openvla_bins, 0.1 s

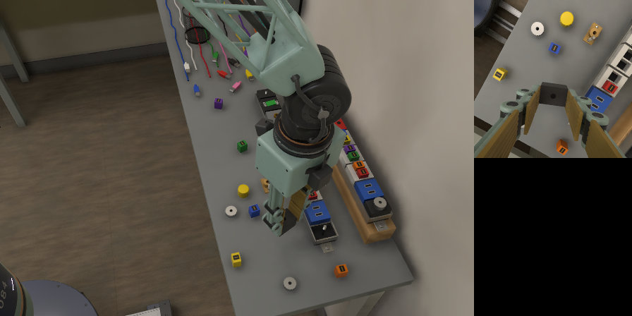R 96 114 837, -2 62 78, 79 -48 39, 43. Base. Camera 817, 1 -62 -78

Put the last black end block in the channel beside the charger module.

145 127 129 128 142 145 49 128 128 128
